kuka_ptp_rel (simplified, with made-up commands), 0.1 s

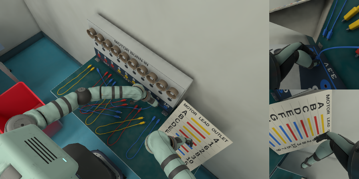R joints 126 73 -114 128 -150 111 -140, 459 -299 285, -10 -56 -82, 98 -18 0, 81, tips 13 -10 103, 18 89 104, 3 90 105. L joints 71 17 -54 53 80 -47 -45, 656 -35 67, 51 4 -86, -7 100 1, 1, tips 13 -30 104, 13 -49 105, 5 -38 53. Torso joints 226. Base. Camera 227 -186 1075, 36 27 -89, 66 -75 4

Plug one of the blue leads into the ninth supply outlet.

R: PTP_REL {A1 0.00, A2 0.07, A3 -0.04, A4 0.22, A5 -0.10, A6 0.07, A7 0.13}
L: PTP_REL {A1 -0.28, A2 0.90, A3 -1.08, A4 2.02, A5 -0.79, A6 0.27, A7 1.95}
L: GRIP(0.1)
L: SET_thumb({thumb_x 0.1, thumb_y 1.3, thumb_z 0.6})
L: SET_index({index_x -0.3, index_y -1.4, index_z 1.3})
